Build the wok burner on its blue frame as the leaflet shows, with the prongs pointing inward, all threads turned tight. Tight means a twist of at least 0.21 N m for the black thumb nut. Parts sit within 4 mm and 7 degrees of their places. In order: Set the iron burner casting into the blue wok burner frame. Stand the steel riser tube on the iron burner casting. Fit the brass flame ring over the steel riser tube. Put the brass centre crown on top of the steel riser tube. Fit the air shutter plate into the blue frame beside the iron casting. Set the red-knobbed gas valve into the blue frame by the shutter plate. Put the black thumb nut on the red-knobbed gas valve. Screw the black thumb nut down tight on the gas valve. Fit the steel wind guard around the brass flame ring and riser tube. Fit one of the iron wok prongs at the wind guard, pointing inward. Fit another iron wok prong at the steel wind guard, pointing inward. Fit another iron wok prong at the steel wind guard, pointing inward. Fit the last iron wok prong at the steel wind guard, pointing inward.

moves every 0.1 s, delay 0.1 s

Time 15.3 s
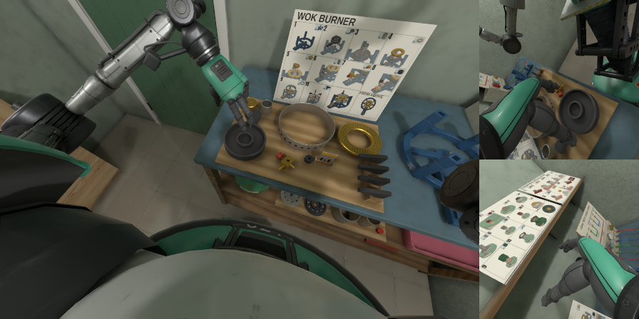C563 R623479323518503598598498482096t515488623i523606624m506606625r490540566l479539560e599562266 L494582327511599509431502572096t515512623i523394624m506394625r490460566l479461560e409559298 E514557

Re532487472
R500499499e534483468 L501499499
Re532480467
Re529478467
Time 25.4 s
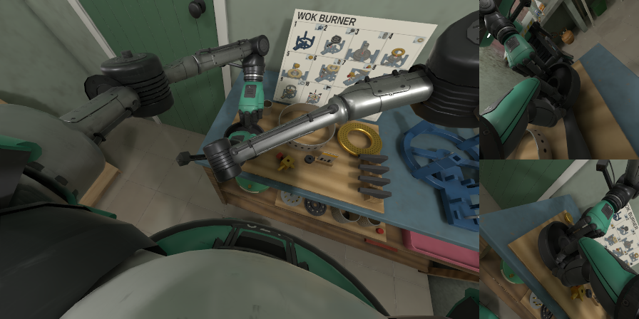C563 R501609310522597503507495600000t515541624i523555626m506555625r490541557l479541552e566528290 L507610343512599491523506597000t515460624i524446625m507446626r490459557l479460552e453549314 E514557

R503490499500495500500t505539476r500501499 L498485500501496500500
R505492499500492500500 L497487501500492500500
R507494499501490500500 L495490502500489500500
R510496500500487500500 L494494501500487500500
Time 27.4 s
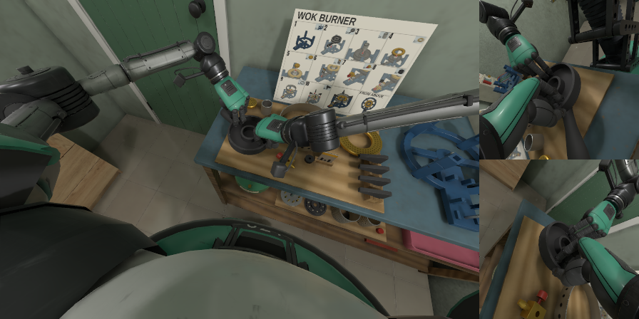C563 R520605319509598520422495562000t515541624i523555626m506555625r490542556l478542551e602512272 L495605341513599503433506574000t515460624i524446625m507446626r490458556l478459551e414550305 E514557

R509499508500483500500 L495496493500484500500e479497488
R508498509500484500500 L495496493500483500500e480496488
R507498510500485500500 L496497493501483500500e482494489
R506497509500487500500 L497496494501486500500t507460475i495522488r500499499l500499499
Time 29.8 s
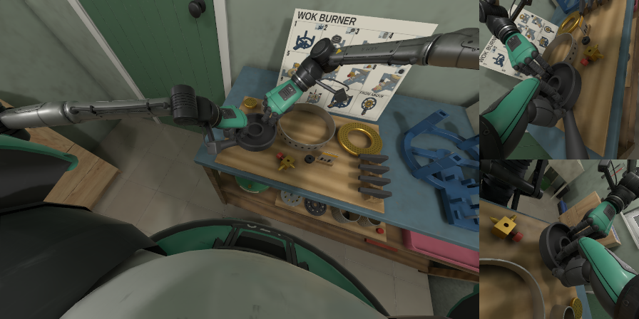C563 R526606342484598514419495441000t515540624i524555625m506554625r490543556l478542551e583524286 L497606324499599513411505455000t515460624i522446625m507446626r490457555l478458550e393547289 E514557

R498499502501495500500 L503497496500495500500
L502497498500497500500
R499498499500499500500
R499498498 Li496521489m497523486
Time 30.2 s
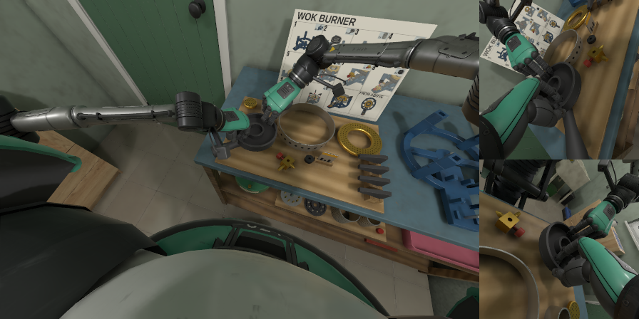C563 R526606344483598513424495435000t515540624i524554625m506554625r490543556l478542551e580528287 L498606323498599513415505448000t515460624i522446625m507446626r490457555l478458550e394549289 E514557

hold
R499500498500499500500 L500498498
R499504498500498500500 L501503496500498499500t507459474i495519490
R499507498500497500500e497511502 L502507495500497499500
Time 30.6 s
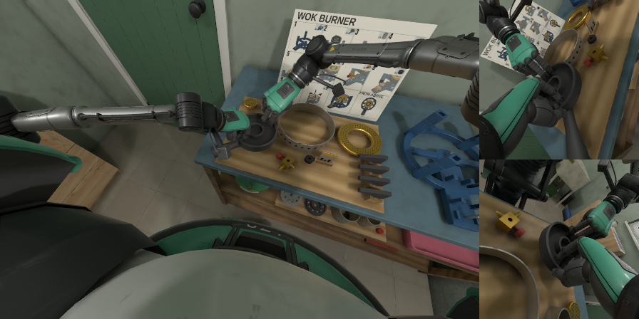C563 R526607344483598513425495434000t515540624i524554625m506554625r490543556l478542551e579528287 L498607323498599513415505447000t515460624i524447625m507446626r490457555l478458550e394549289 E514557

R500507499e500513500 L501507496
R500506499e500509500 L500504499
R500504499 L500502499
R500503499t501524489i497487494m500489494 L500503499t504475489i497511495m498513493
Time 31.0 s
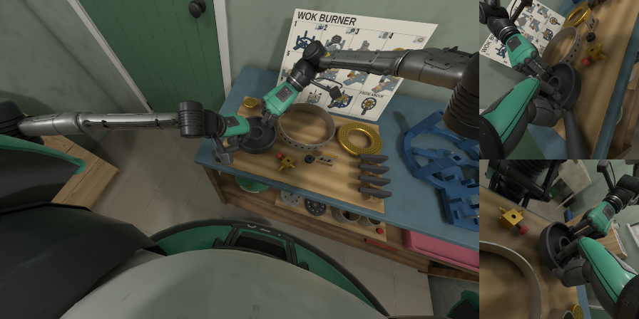C563 R526610344482598512427495432000t515540624i524554625m506554625r490543556l478542551e579532287 L498610322499599513417506445000t515460624i524447625m507446626r490457555l478458550e394551289 E514557

Rt500502499i500499499m500499499 L500501499t500498499i500501499m500501499
R500500499t500499500i500501500m499501500 Lt500501500i500499500m501499500
Rt500499500i500502500m499501500 Lt501501500i500499500m501499500
Rt500499500i500502500m500502500 Lt500501500i500498500m500498500
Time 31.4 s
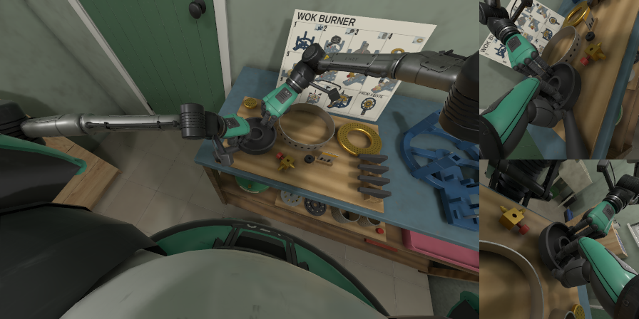C563 R526611344482598512427495432003t515538624i524555625m506555625r490543556l478542551e578533288 L498611322499599513417506445002t515462624i524445625m506445626r490457555l478458550e395552289 E514557

Rt500499500i500502500m500503500 Lt500501500i500497500m500498500
Rt500493500i500507500m500508500r500499502l500499501 Lt500507500i500492500m500491499r500501502l500501501
Rt500491500r500498506l500498505 Lt500508500r500502506l501502505
Rt500494500m501505500r500499505l500499504 Lt500505500r500501504l501501504
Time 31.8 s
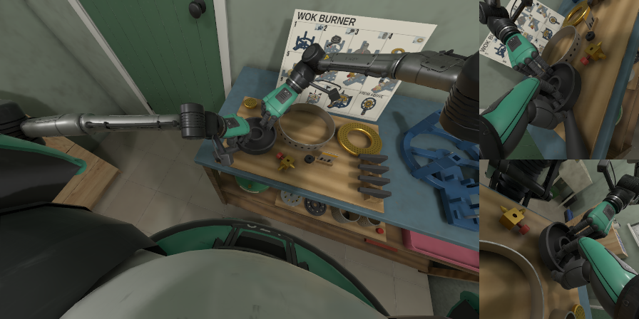C563 R526611344482598512427495432014t515533624i524561625m505561625r490542557l478541551e578533288 L498611322499599513417506445014t515467624i524439625m507438625r490458557l478459551e395552289 E514557

Rt500498500r500499503l501498504 Lm500499500r500501507l501501506
Rt500501500r500500502l501499504
Rr500500502l501500504e496492502 Lr500501504l500501504
Rr500500502e492487503
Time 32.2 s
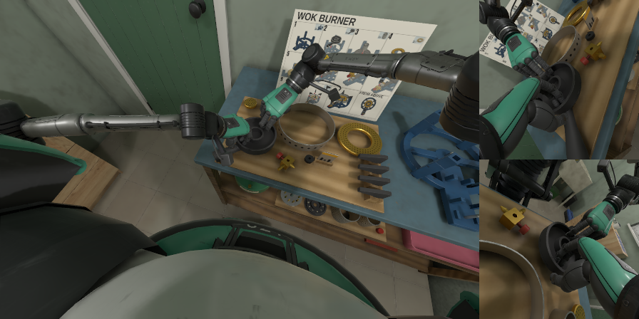C563 R526611344482598512427495432020t515529624i524564625m506565625r490541562l479539557e578533288 L498611322498599513417506445020t515471624i524436625m507436625r490459564l479461558e395552289 E514557

Rr500500502e491486503 L500500500r500500501
R500498500r500500502l500500501e492488502 L500498500
R500494499e498491501 L500494499
R500488499r500499501e503492499 L500487500
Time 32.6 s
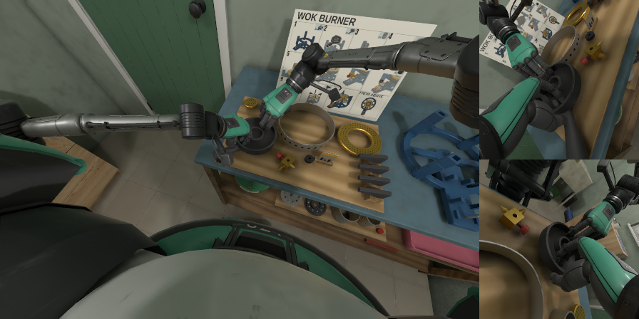C563 R526611344482598512427495432020t515530624i524564625m506565625r490541564l479539559e575528289 L498611322498599513417506445020t515471624i524436625m507436625r490460566l478461559e395552289 E514557

R501483500r500499501e507494498 L500483500
R501482500e508494497 L500482500
R502486498500504499500e514494495 L500486501500502500500
R503490496500509499500e520492492 L499489503501505500500
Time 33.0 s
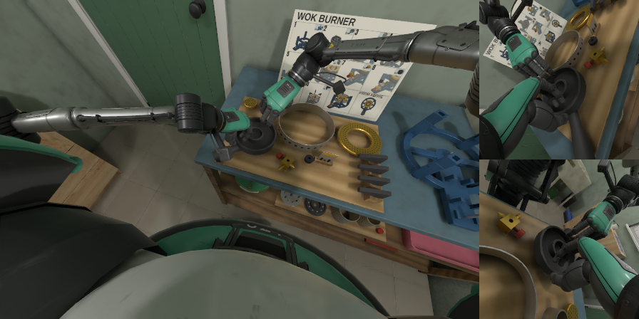C563 R526604344483598513426495433020t515530624i524564625m506565625r490540566l479539560e577525288 L498605322499599513416506445020t515471624i524436625m507436625r490460566l478461559e394549290 E514557

R504494493500514500500e526492489 L497494504501509500500
R505497490500517501500e529492486 L497497505501511499500
R505498489500519501500e527488485 L496500506501512499500
R504498489500519500500e523485485 L497499506501512499500
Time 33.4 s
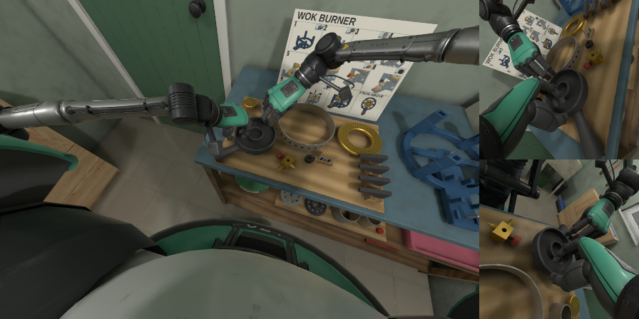C563 R528602341486598516414496449020t515530624i524564625m506565625r490540566l479539560e587522284 L497603324501599515410507456020t515471624i524436625m507436625r490460566l478461559e392547289 E514557

R503499488499519500500 L497500506501512499500
R503499488499519500500 L497499507501512499500
R502499488500519500500 L497499507501512499500
R501500488500519500500 L497499507501512499500
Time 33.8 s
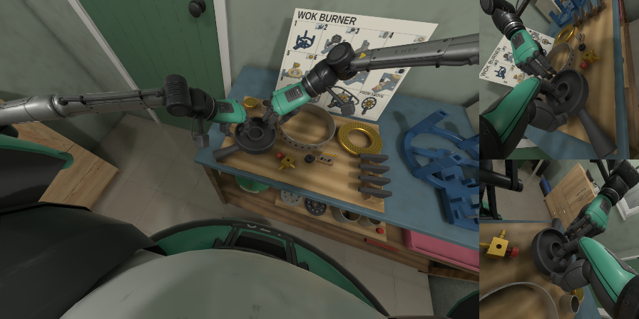C563 R529602336490598518404495474020t515530624i524564625m506565625r490540566l479539560e595515278 L496602326505599516404509473020t515471624i524436625m507436625r490460566l478461559e391544288 E514557

R501500488500519500500 L498500506501512499500
R500499489500519500500 L498500507502512499500
R499499489500519500500 L498500507501512499500
R498500488500519500500 L499500507501512499500
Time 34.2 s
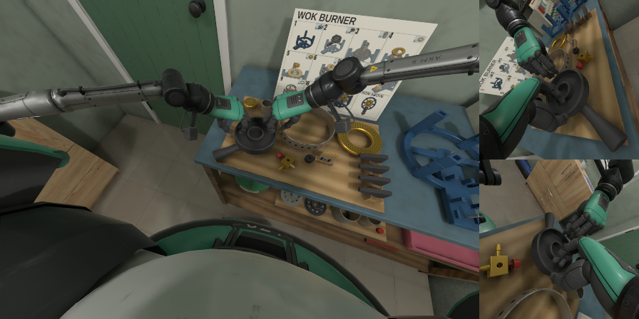C563 R529602332496598521400495501020t515530624i524564625m506565625r490540566l479539560e599509273 L495602329509598517401511489020t515471624i524436625m507436625r490460566l478461559e391543288 E514557

R497500488500519500500 L499500507501512498500
R497500489500518500500 L499500506501511498500
R497500492500514500500 L499500505501509499500
R497500494501510501500 L500500503501507500500
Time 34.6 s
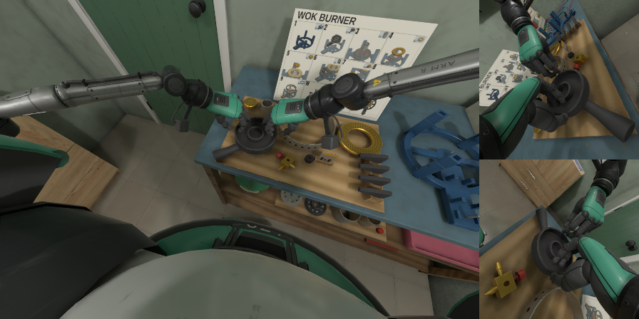C563 R528602327501598521404495527020t515530624i524564625m506565625r490540566l479539560e597500271 L495602332514598516401513505020t515471624i524436625m507436625r490460566l478461559e391543289 E514557

R496499496501508502500 L500500503500505500500
R497499496501508502500 L501500503500505499500
R498500495501510500500e502498498 L501500503500506499500
R497501492501514500500e509506497 L500500505501508499500
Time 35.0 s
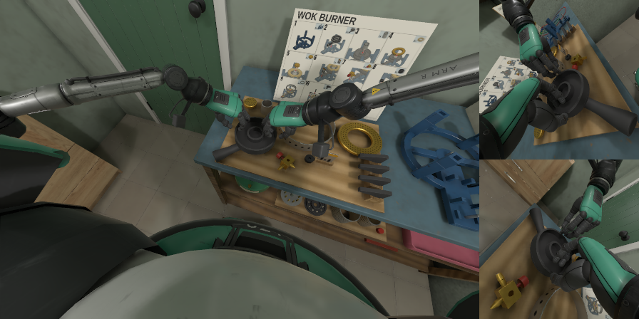C563 R527602326501598522407492537020t515530624i524564625m506565625r490540566l479539560e595496271 L495602333516597516402514512020t515471624i524436625m507436625r490460566l478461559e393544290 E514557

R496502489500518500500 L500500506501510499500
R495504487500520500500 L500501507501512499500
R492501491502520501500 L501501507501512499500
R491501492502520501500e510522503 L501500507500512499500
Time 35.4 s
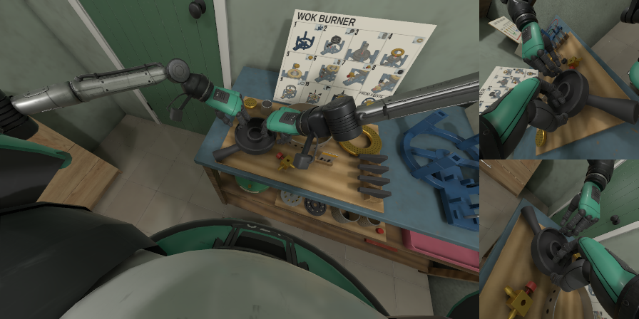C563 R525603322506597523420491559020t515530624i524564625m506565625r490540566l479539560e598500270 L496603336520597515405515528020t515471624i524436625m507436625r490460566l478461559e395546292 E514557

R491500492502519501500e509528504 L502501507500512499500e511503510
R491501492502519501500e507531507 L502500507500512498500
R491500494503519501500e498528510 L503500507501512498500
R490501494503520501500e491524514 L503501506501512499500
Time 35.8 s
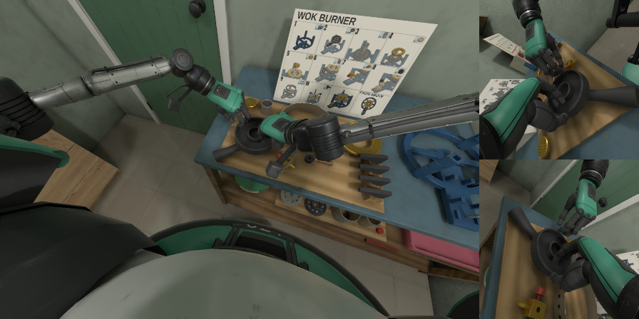C563 R522603319510597523439488578020t515530624i524564625m506565625r490540566l479539560e601510272 L496603339524596511412517543020t515471624i524436625m507436625r490460566l478461559e399547296 E514557

R489500495503520501500e483517517 L502500507501512499500
R489500496502520500500 L503500507500512498500
R488501496502519500500 L503501506500512498500
R488501497503519499500 L504500506500512499500
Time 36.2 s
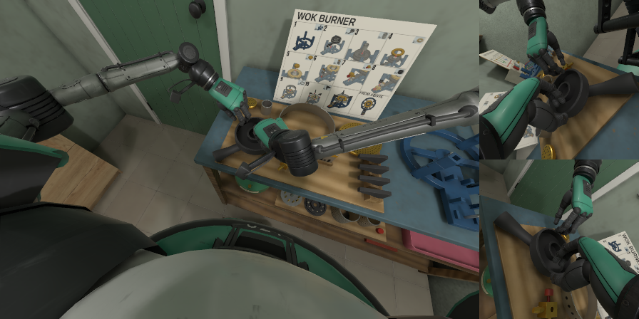C563 R519603317515596523460485590020t515530624i524564625m506565625r490540566l479539560e596518278 L498603341528596508419518556020t515471624i524436625m507436625r490460566l478461559e405550300 E514557

R489500498503518499500 L503500506500511499500
R491500498502515500500 L503499504500508499500
R494500499501510500500 L502500503500506499500
hold
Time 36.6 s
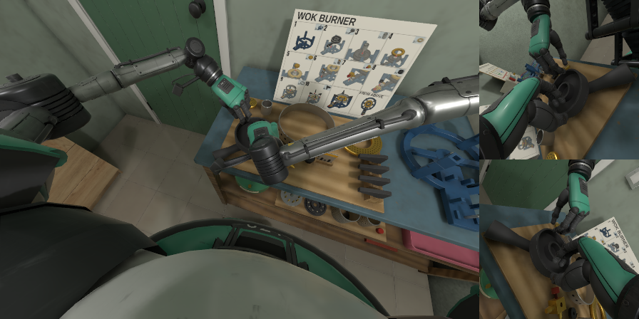C563 R514604316521596521483482597020t515530624i524564625m506565625r490540566l479539560e586524285 L499603343531595504429520568020t515471624i524436625m507436625r490460566l478461559e411551303 E514557

Re495496502
L500499499
hold
hold
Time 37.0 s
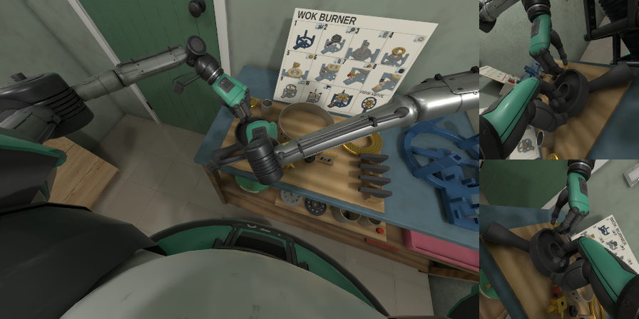C563 R514603316522595521487482597020t515530624i524564625m506565625r490540566l479539560e583524286 L499603343531595503431520570020t515471624i524436625m507436625r490460566l478461559e412551304 E514557

hold
R500506499 L500507499500499501500
R499513499 L500515498
R499519499 L499519499
R500518500 L499518500501500500500
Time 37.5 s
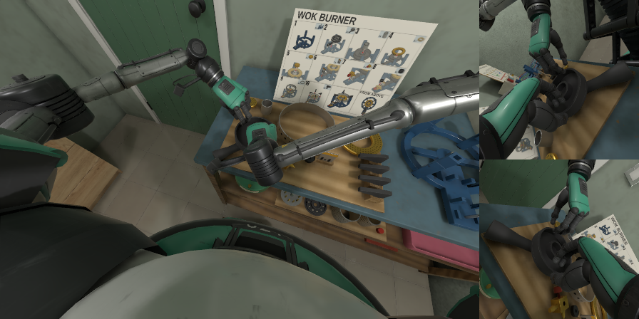C563 R514606316522595521487482597020t515530624i524564625m506565625r490540566l479539560e583526286 L499606343530595503430520569020t515471624i524436625m507436625r490460566l478461559e412552303 E514557

R500512500 L500512500e502501500
R500506499 L501506499
R500501499501500500500
L500501499
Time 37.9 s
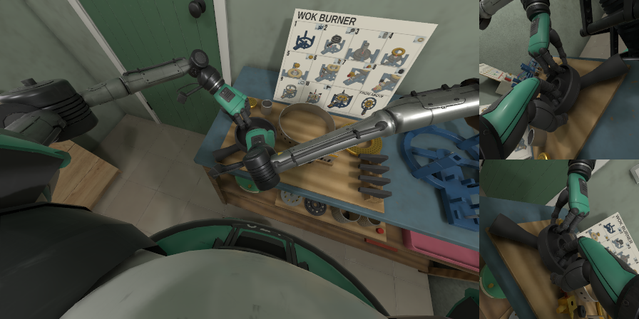C563 R513611316522595521487481597020t515530624i524564625m506565625r490540566l479539560e581529286 L499611343530595504430519569020t515471624i524436625m507436625r490460566l478461559e413554303 E514557

hold
Rt500502500i500497500m500497500 Lt500497500i500502500m500503500
R500500500t500504500i500495500m500495500 Lt500495500i500504500m500505500
Rt500504500i500495500m500495500 Lt500495500m500505500
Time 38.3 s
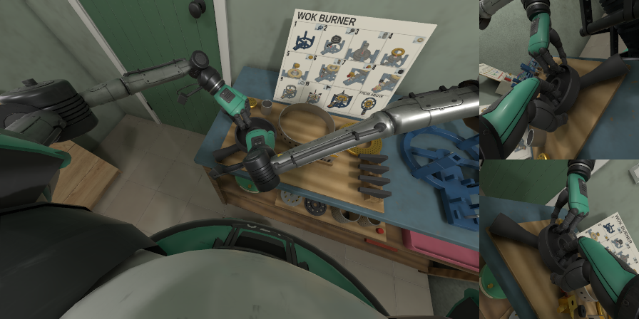C563 R514611315522595522487481597020t515530624i524564625m506565625r490540566l479539560e581529287 L499612343530595504430519569020t515470624i524436625m507436625r490460566l478461559e413554303 E514557

Rt500504500i500495500m500495500 Lt500495500i500505500m500505500
Rt500504500i500495500m500495500 Lt500496500i500505500m500505500
Rt500504500i499494500m500495500 Lt500496500i500505500m500505500
Rt500504500m500499500 Lt500496500i500506500m500505500
